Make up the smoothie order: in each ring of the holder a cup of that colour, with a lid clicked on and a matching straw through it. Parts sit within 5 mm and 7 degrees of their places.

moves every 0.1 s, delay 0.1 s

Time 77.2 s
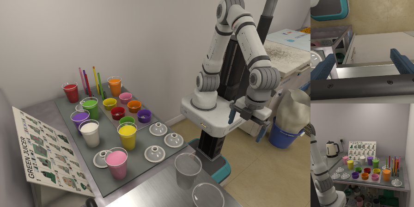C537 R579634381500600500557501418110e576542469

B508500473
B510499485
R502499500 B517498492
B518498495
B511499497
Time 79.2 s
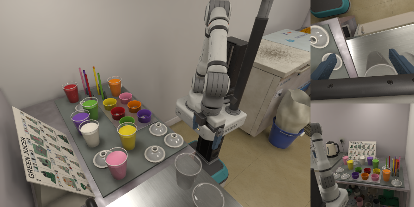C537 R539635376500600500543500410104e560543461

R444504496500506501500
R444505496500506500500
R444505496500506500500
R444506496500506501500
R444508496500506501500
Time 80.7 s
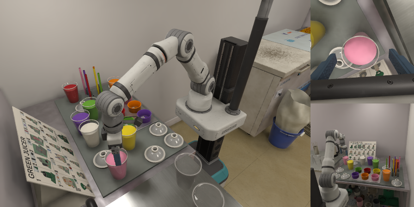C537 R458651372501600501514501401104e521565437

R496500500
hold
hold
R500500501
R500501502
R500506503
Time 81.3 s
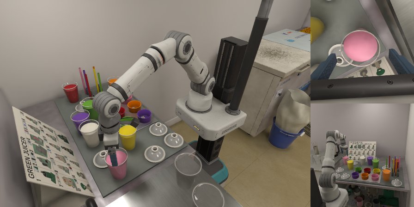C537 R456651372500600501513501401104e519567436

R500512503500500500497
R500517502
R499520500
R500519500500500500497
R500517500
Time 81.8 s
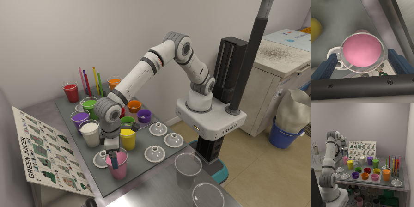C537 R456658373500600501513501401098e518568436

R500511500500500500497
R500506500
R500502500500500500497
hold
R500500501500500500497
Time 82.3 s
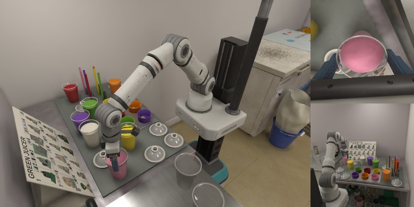C537 R456663373500600501513501401092e517569435

hold
R501500500500500500497
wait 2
R501500500500500500496
R500496500500500500508
R500490500
R499478503
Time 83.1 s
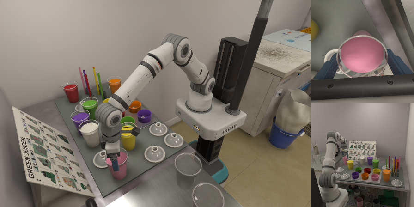C537 R456663373500600501513501401090e517569435

R497463507
R494449514499501501500
R492445521
R490447529500501500500
R489452536500501500500
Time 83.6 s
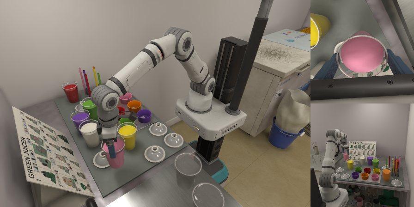C537 R454645378500600500512500401090e520563441

R489460542500501500500
R491467549500501500500
R493477554500501500500
R496486557500502500500
R498495558
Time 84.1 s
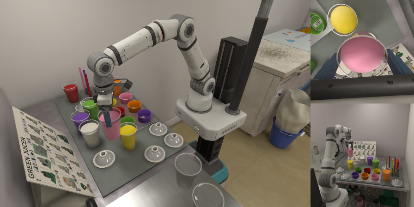C537 R450627400500600500511500401090e524554455

R498500559
R498505559500501500500
R498507558
R499509557501502500500
R499510557
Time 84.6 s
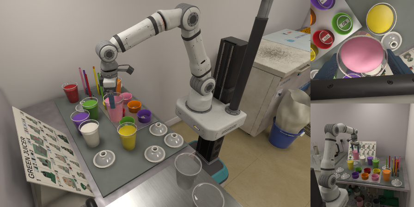C537 R449629430500600500508500400090e531547469

R499511558
R499511558500501500500
R499511558
R499511557500501500500
R499511557500501500500
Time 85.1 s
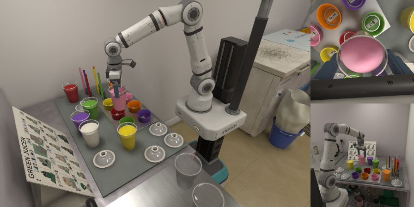C537 R450636459500600500506500400090e535545479

R499511557500502500500
R499511557
R499511557501501500500
R498511555501501500500
R498510550
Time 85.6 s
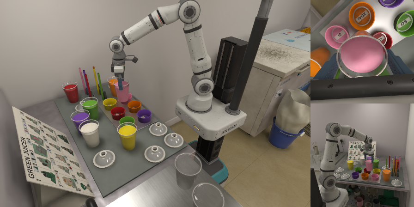C537 R450643489500600500504500400090e534544487

R499508540500501500500
R499504527
R500501514
R499499505
R500498501
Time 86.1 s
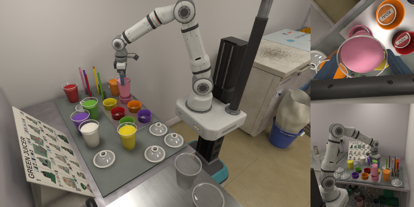C537 R450647507500600500503500400090e531546492

hold
hold
hold
R501503500
R501510501
R502517501
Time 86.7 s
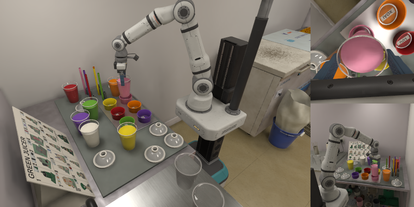C537 R450649507500600500503500400090e531546492

R501520501
R501520501
R501518500
R500512500
R501507500
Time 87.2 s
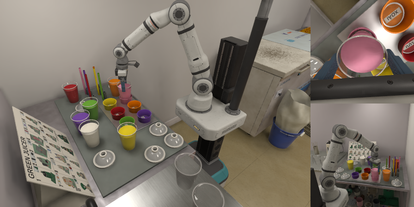C537 R450660507500600500503500400090e526548493

R501502500
hold
hold
R501502500500500499514
hold
hold
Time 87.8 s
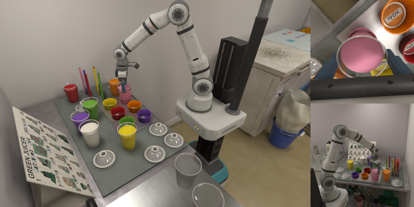C537 R450661507500600500503500400090e525548494

R500501500
hold
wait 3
R500491500
R499481501
R497471504500502500500
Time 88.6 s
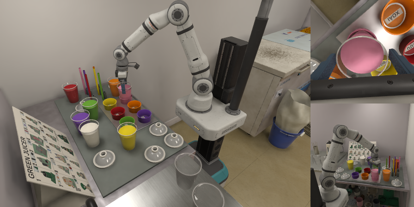C537 R450661507501600500503500400104e525548494

R492469509500505500500
R481475520500507500500
R470487531500509500500
R464500539500510500500
R463507540500510500500
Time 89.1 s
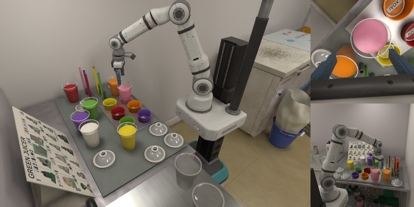C537 R444648515501600500494500400104e524549496

R472507531501508501500
R481506521501505501500
R491503510
hold
R499500500500500500500
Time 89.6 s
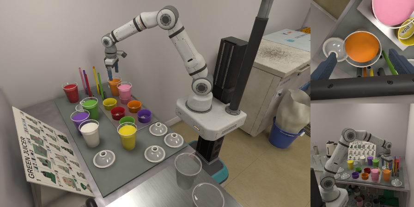C537 R431651529500600501482501402104e513556503

hold
hold
R501506500
R501512500500500500497
R500518500
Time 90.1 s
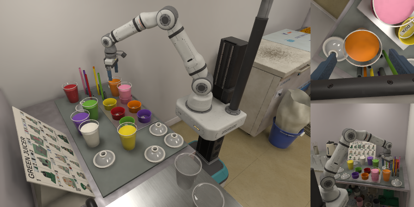C537 R431652529500600501482501402104e512556503

R499519500
R500519500500500500497
R501516500
R501511500500500500497
R500505500
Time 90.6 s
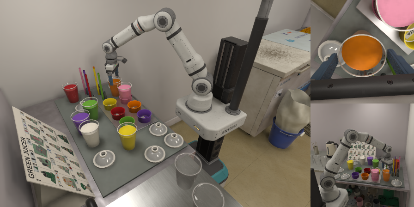C537 R431661529501600500482501402098e509559504

R500502500500500500497
hold
R500500500500500500497
hold
R500500500500500500497
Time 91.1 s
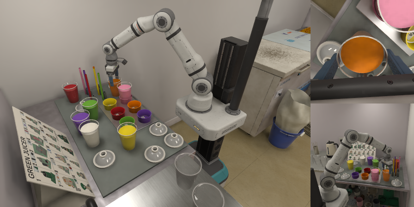C537 R431663529501600500482500402090e509559504

hold
R500499500
R500494500500500500508
R502487501
R509477504
R519469508
R533466512
R545470512
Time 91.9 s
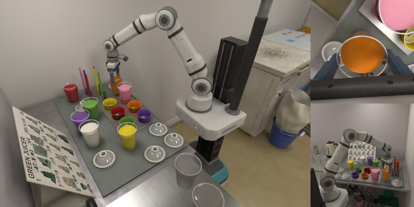C537 R435656531501600500482500402090e513556504

R552478506
R555485497
R553490486
R551492477
R544495466
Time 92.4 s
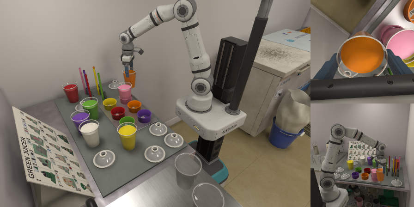C537 R460647531500600500482500402090e536545499

R536497458
R525498450
R515498446
R501498445
R490498446
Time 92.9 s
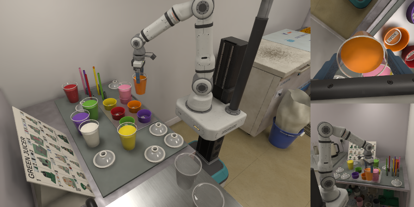C537 R475647509501600501482501402090e553540490

R482498451
R480498458
R483498471
R488498482
R494497492
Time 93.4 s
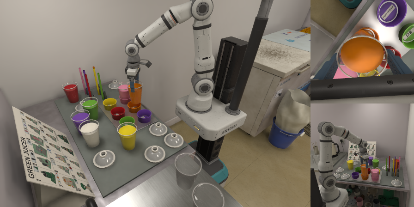C537 R468648487501600501482501402090e548541487

hold
R500497499
hold
R500498500
R500503501
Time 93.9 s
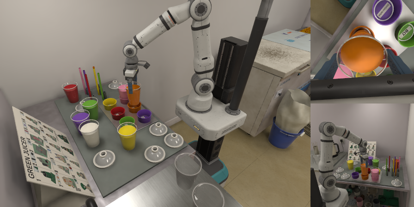C537 R466648485501600500482501402090e546541486

R500509501
R501515500
R501519500
R500519500
R500517500
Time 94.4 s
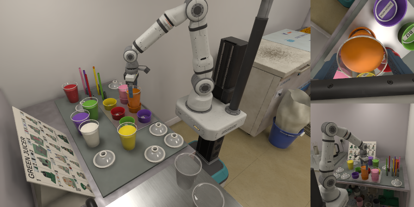C537 R466656485500600500482500402090e542542486

R500512500
R501507500
hold
R501499500
hold
hold
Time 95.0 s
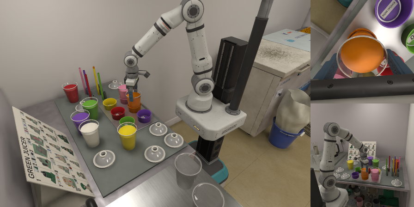C537 R466661485500600500482501402090e538543486

R500501500500500500514
hold
hold
hold
hold
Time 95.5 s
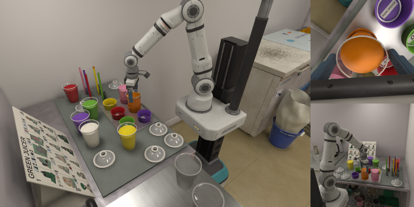C537 R466661485500600501482501402104e538543486

hold
R500493500
R500485500
R498475498500502500500
R493470495500504500500
R482474487500505500500
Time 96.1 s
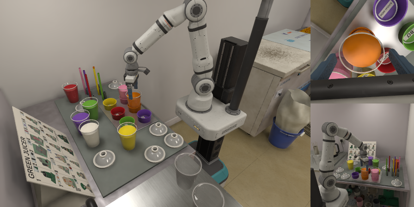C537 R465654484500600501481501402104e541543486

R472482478500506500500
R463491471500507500500
R458496468500508500500
R457499467500508500500
R457501467500508500500
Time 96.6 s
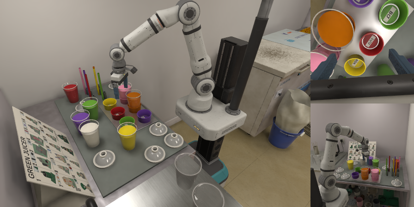C537 R449648472500600501469501405104e533545482

R457502466499508500500
R457503467499507501500
R457504467500507501500
R457504467500507501500
R457504467500508500500
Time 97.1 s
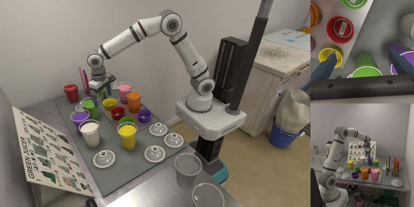C537 R426649456500600501456501410104e513555475

R457504467499508500500
R459504468499507501500
R462504470500506501500
R471503477500505501500
R480502485
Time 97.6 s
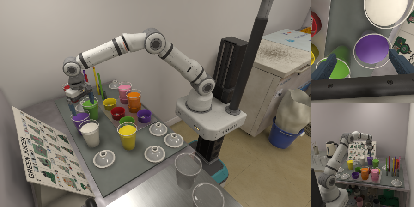C537 R405651440501600501445501416104e494573465

R491500493499502501500
hold
R500499500500500500500
hold
hold
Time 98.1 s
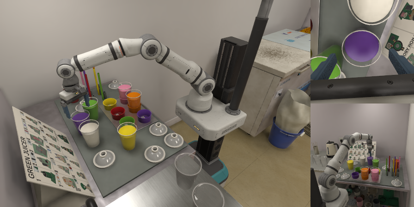C537 R401651438500600501444501417104e490579463

R500506500
R500512500500500500497
R501518501
R501520501
R501519501500500500497
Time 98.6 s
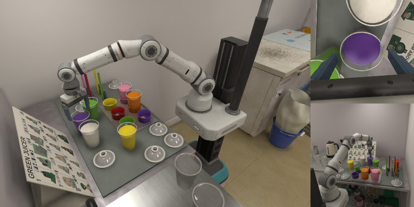C537 R402657438500600501444501417101e489579463

R500516500
R500510500500500500497
R500505500
R500502500500500500497
hold
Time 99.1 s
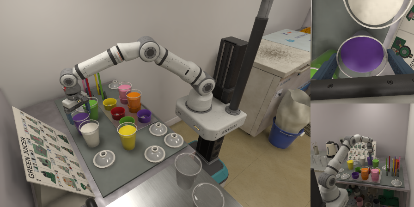C537 R402663438500600501444501417092e488581463

R500500500500500500497
hold
R500499500500500500497
hold
R500498500
R500494500500500500496
R500487500500500500508
